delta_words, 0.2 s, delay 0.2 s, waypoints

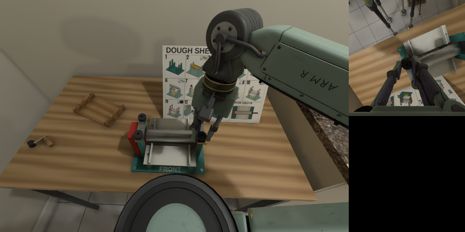R 79 352 218, -7 99 -15, -90 0 44, 23. Base. Head 2 52. Camera 1340, 0 79 62, 100 0 0

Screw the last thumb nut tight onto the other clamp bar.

R down 2 cw 18 close 9 B501500500 E498500
